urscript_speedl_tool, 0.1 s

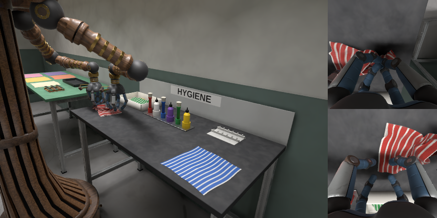R -336 480 1390, 0 100 0, 2 0 100, 58, tips 0 -39 179, 39 0 179, 0 39 178, -39 0 179. L -509 489 1468, 0 100 0, -100 0 2, 0, tips 0 1 176, 15 -1 171, 5 -13 168, -6 -9 182. Base. Camera 529, 1 33 94, 100 -2 0

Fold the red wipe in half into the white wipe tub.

speedl(in_tool([-0.003, -0.004, -0.003, 0.00, 0.00, 0.00]), a=5) # right
rq_move(180) # right
set_thumb([0.000, 0.000, 0.000]) # right
set_index([0.000, 0.000, 0.000]) # right
set_middle([0.000, 0.000, 0.000]) # right
set_ring([0.000, 0.000, 0.000]) # right
speedl(in_tool([0.000, 0.000, 0.000, 0.00, 0.00, 0.00]), a=5) # left
rq_move(255) # left
set_thumb([0.000, 0.000, 0.000]) # left
set_index([0.000, 0.000, 0.000]) # left
set_middle([0.000, 0.000, 0.000]) # left
set_ring([0.000, 0.000, 0.000]) # left
set_base([0.000, 0.000, 0.00])
